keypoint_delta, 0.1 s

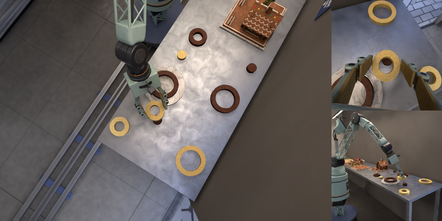R -46 990 172, 20 88 -43, -90 -1 -44, 89. Base. Camera 1110, 1 99 17, 100 -1 0

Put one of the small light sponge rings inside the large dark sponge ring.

R515497550498501510510503506 B500500500
